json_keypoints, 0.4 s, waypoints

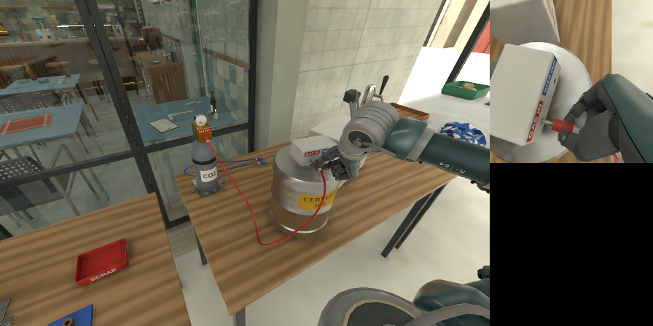R 302 -546 315, 69 9 -72, -40 -78 -48, 2, tips 16 35 124, 16 59 125, 7 45 63, -10 43 56, -22 42 51. Base. Head -44 36. Camera 110 -66 667, 58 -56 -58, -70 -72 0
{"arm": {"points": [219.9, -556.7, 401.3, 306.7, -537.2, 319.9, 297.7, -554.7, 309.3], "thumb": [15.5, 34.7, 123.6], "index": [15.7, 58.9, 125.3], "middle": [6.7, 45.1, 62.7], "ring": [-10.3, 43.2, 55.5], "little": [-22.0, 41.8, 50.6]}, "base": [0.0, 0.0, 0.000], "head": [-0.770, 0.623]}

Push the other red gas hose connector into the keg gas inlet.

{"arm": {"points": [225.5, -558.5, 400.9, 312.0, -540.0, 319.2, 304.1, -555.7, 309.6], "thumb": [21.6, 68.3, 106.8], "index": [23.6, 24.0, 105.4], "middle": [6.6, 44.6, 63.0], "ring": [-10.1, 42.6, 55.6], "little": [-21.5, 41.8, 50.5]}, "base": [0.0, -0.1, 0.001]}
